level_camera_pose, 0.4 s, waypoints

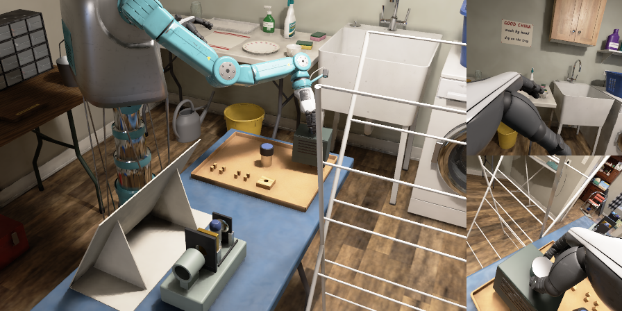R 273 746 1395, 26 97 -3, -10 0 -100, 16, tips 15 24 124, 15 67 125, 7 44 65. L -109 578 1912, 84 54 3, -16 30 -94, 96, tips 15 12 123, 21 -106 124, 4 -106 125. Base. Camera 909, 0 52 85, 100 0 0
R568687599526597497490500400016t500500500i500500500m500500500 L473644728584554503484530406096t500500500i500500500m500500500 B500500500

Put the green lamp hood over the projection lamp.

R568680594526597500500500400002t502518495i503481494m500501499
